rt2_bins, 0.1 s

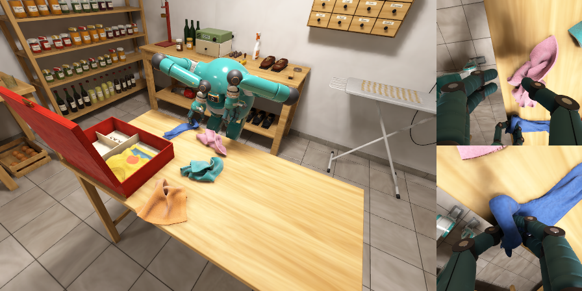R 421 23 26, 21 -18 -96, 72 -63 28, 2, tips 0 -10 144, 12 10 146, -12 9 145. L 443 273 139, -1 -1 -100, 99 -17 -1, 35, tips 0 27 145, 12 -25 147, -12 -26 147. Base. Camera 1271 660 714, -68 -37 -63, -51 86 5

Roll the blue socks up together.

0 128 128 128 130 131 128 255 128 128 128 128 128 128 128 128 128 128 128 128 128 128 128 185 128 128 128 128 128 128 128 128 128 128 128 128
